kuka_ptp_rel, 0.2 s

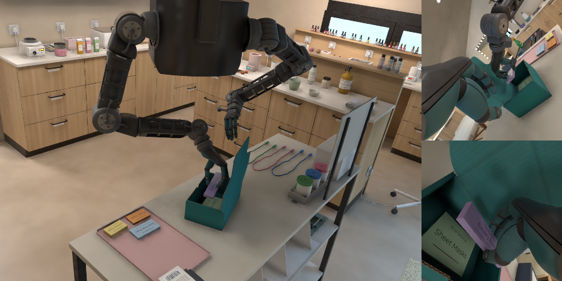R joints 3 21 -89 106 -43 -68 41, 194 62 984, 38 -21 -90, 61 79 7, 34, tips 12 24 124, 21 74 125, 5 72 125, -12 69 122. L joints -50 60 -74 107 -119 -80 111, -48 211 1060, 58 -3 -82, -69 51 -51, 25, tips 15 -27 124, 21 -67 125, 4 -67 125, -13 -68 122. Torso joints 661. Base. Camera 1311 -389 1770, -84 31 -45, 30 95 11

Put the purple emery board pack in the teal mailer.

R: PTP_REL {A1 -0.09, A2 -0.70, A3 0.11, A4 -2.85, A5 -0.66, A6 1.66, A7 1.51}
R: GRIP(18.5)
L: GRIP(25.3)
